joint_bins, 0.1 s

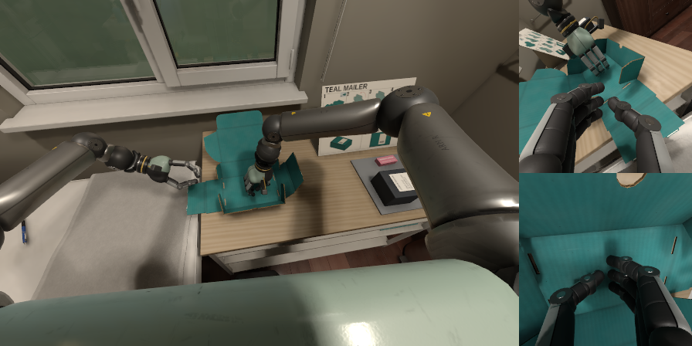R joints 86 20 -111 93 -57 0 66, 498 -20 22, -2 20 -98, -11 97 20, 4, tips 0 -11 144, 23 10 147, 0 11 147, -23 11 147. L joints 50 56 -59 82 -67 41 70, 506 197 118, -9 -88 -46, -77 35 -53, 5, tips 0 13 145, 23 -11 147, 0 -10 147, -23 -10 146. Torso joints 733. Base. Head -5 55. Camera 123 -5 669, 57 -5 -82, -9 -100 0

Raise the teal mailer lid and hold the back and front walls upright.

128 128 128 128 128 128 128 40 128 128 128 128 128 128 128 128 128 128 128 128 135 117 109 98 128 149 137 10 128 128 128 128 128 128 128 128 128 128 128 128 129 128 128 128 128 128
